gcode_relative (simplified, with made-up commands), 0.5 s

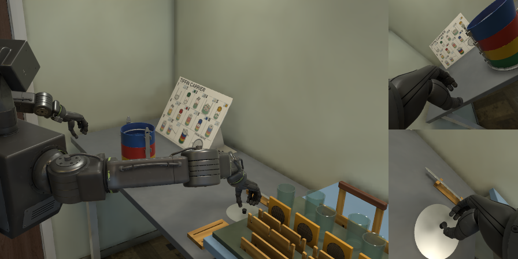R 639 -395 44, 0 0 -100, 93 -37 0, 26, tips 12 20 105, 18 59 105, 3 59 105, -10 59 102, -23 61 92. L 545 300 160, 21 -5 -98, -96 20 -21, 24, tips 13 -21 105, 17 -58 105, 3 -58 106, -10 -58 102, -24 -60 92. Base. Camera -497 -924 820, 77 51 -38, 55 -83 2

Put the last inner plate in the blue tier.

T1 G91 G1 X2.4 Y-0.4 Z-22.9 A0.4 B-0.2 C-0.5 S26.3
T2 G91 G1 X0.0 Y0.0 Z0.0 A0.0 B0.0 C0.0 S24.8
